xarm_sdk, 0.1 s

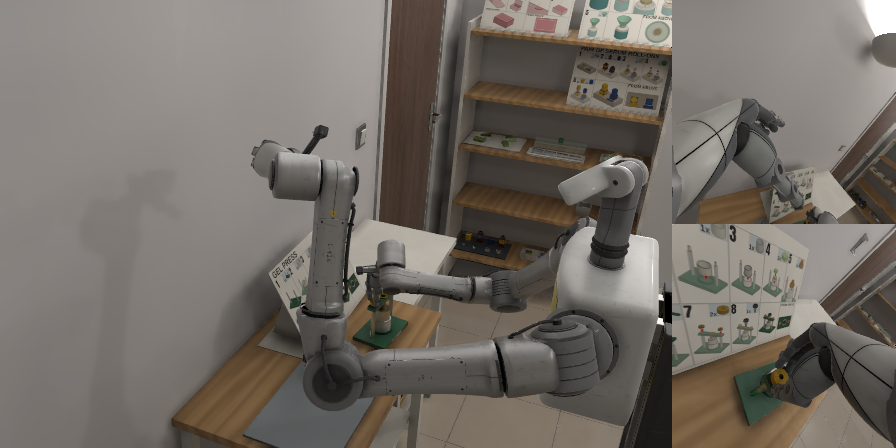R 646 -402 156, 0 1 -100, 51 -86 -1, 24, tips 15 30 134, 26 70 136, 7 70 135, -11 46 61. L 653 111 767, -4 -89 -45, -98 13 -15, 104, tips 9 10 133, 25 -112 135, 7 -113 135, -11 -113 131. Base. Camera 101 1242 1252, 34 -83 -44, -92 -39 3
right.set_servo_cartesian([646.3, -401.8, 155.7, -179.6, 0.0, 30.8])
right.set_gripper_position(195)
right.move_thumb(15.2, 30.0, 134.3)
right.move_index(26.1, 69.6, 135.7)
right.move_middle(7.1, 70.2, 135.3)
right.move_ring(-10.8, 45.7, 61.0)
left.set_servo_cartesian([653.0, 110.6, 766.6, -161.0, -61.6, -114.2])
left.set_gripper_position(850)
left.move_thumb(8.8, 9.9, 133.1)
left.move_index(24.9, -112.5, 134.8)
left.move_middle(6.5, -112.6, 135.3)
left.move_ring(-11.4, -113.3, 131.3)
base.move(0.0, 0.0, 0.0)

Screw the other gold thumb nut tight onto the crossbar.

right.set_servo_cartesian([644.7, -402.4, 157.8, -179.6, 0.0, 58.3])
right.set_gripper_position(209)
right.move_thumb(15.2, 29.0, 134.3)
right.move_index(26.1, 71.6, 135.7)
right.move_middle(7.1, 70.6, 135.4)
right.move_ring(-10.8, 45.3, 61.2)
left.set_servo_cartesian([650.7, 109.4, 767.6, -160.9, -61.6, -114.3])
base.move(0.1, 0.1, 0.0)
